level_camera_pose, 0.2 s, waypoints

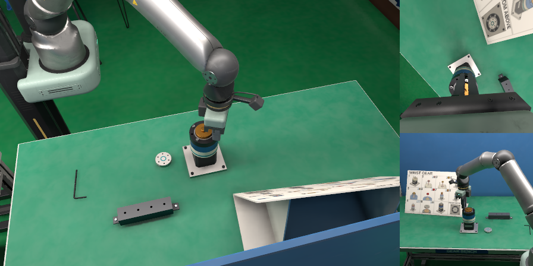R 34 679 520, 0 100 0, -20 0 -98, 7. Camera 827, -1 79 61, 100 2 0
R508670380500600500480500402007

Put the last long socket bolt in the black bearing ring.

R508670380500600500461500408000
